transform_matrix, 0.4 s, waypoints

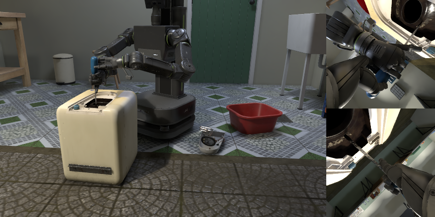R 714 88 503, 95 -32 -6, 31 94 -16, 0, tips 53 82 65, 19 39 47, 4 31 62, -9 29 61, -24 44 68. L 673 115 571, 95 -33 0, 32 92 21, 25, tips 10 -21 104, 15 -60 106, 2 -58 104, -13 -54 103, -23 -53 92. Base. Camera 1471 1119 779, -76 -57 -31, -60 80 0
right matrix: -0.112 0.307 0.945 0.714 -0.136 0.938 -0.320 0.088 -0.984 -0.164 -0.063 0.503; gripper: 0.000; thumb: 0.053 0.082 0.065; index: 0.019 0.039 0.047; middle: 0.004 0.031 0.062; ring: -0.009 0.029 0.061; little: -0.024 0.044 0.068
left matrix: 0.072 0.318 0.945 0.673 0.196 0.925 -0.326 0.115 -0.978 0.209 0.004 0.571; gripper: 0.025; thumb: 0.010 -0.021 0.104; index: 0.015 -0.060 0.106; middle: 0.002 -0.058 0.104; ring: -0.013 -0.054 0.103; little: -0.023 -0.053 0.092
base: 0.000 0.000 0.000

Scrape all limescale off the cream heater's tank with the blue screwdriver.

right matrix: -0.098 0.303 0.948 0.714 -0.142 0.939 -0.315 0.081 -0.985 -0.166 -0.049 0.504; thumb: 0.054 0.081 0.067; index: 0.019 0.041 0.046; middle: 0.004 0.031 0.056; ring: -0.009 0.029 0.057; little: -0.024 0.043 0.067
left matrix: 0.077 0.308 0.948 0.679 0.207 0.925 -0.317 0.109 -0.975 0.221 0.007 0.572; gripper: 0.010; thumb: 0.010 -0.062 0.082; index: 0.017 -0.030 0.094; middle: 0.004 -0.045 0.099; ring: -0.012 -0.050 0.102; little: -0.023 -0.051 0.092
